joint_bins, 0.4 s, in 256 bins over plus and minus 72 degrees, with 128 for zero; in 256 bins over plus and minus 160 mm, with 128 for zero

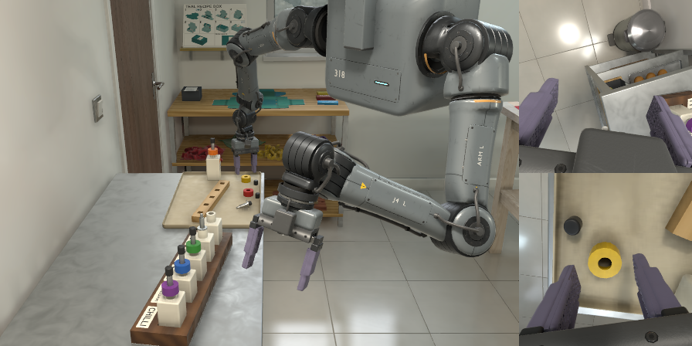R joints 6 79 -130 55 35 19 -144, -76 -752 901, 0 0 -100, 96 -26 0, 55. L joints 13 17 -24 118 40 -110 19, 490 220 1142, 33 1 -94, 50 -85 17, 94. Torso joints 639. Camera 967 874 1640, -52 -77 -36, -82 57 -1

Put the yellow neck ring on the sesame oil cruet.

126 126 129 125 129 128 130 150 128 128 128 128 128 128 128 255 128
